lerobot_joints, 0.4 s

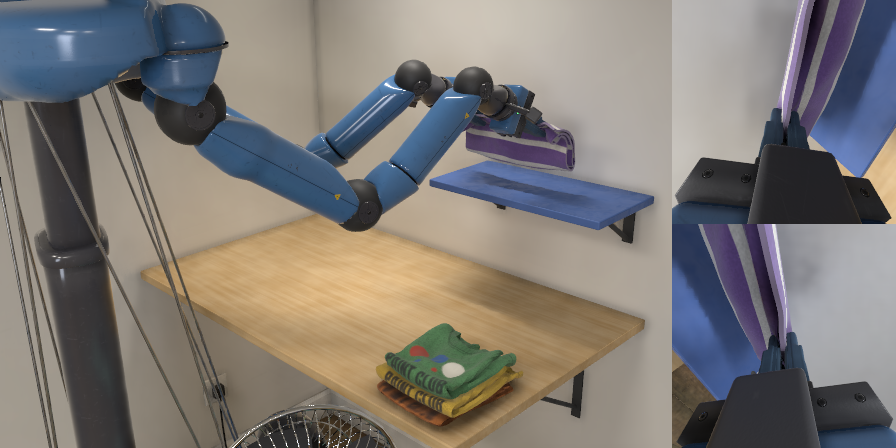R joints -2 48 86 8 -74 -102, 819 -155 437, 85 17 -50, 48 18 86, 8. L joints -27 50 81 -34 -80 -57, 771 -5 438, 85 17 -50, -48 -18 -86, 8. Torso joints 672. Base. Camera -189 -1424 815, 37 86 -34, 91 -40 -4
{"right_j1.pos": -2.5, "right_j2.pos": 47.7, "right_j3.pos": 85.6, "right_j4.pos": 7.9, "right_j5.pos": -74.0, "right_j6.pos": -101.6, "right_grip.pos": 9, "left_j1.pos": -27.3, "left_j2.pos": 49.9, "left_j3.pos": 81.1, "left_j4.pos": -33.6, "left_j5.pos": -79.7, "left_j6.pos": -56.7, "left_grip.pos": 9, "t1.pos": 671.8, "forward.pos": 0.0, "left.pos": 0.0, "turn_left.pos": 0.0}

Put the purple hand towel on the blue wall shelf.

{"right_j1.pos": -2.7, "right_j2.pos": 51.3, "right_j3.pos": 76.3, "right_j4.pos": 8.3, "right_j5.pos": -67.9, "right_j6.pos": -103.0, "right_grip.pos": 5, "left_j1.pos": -25.5, "left_j2.pos": 52.9, "left_j3.pos": 73.2, "left_j4.pos": -32.9, "left_j5.pos": -74.8, "left_j6.pos": -54.3, "left_grip.pos": 5, "t1.pos": 671.8, "forward.pos": 0.0, "left.pos": 0.0, "turn_left.pos": 0.0}
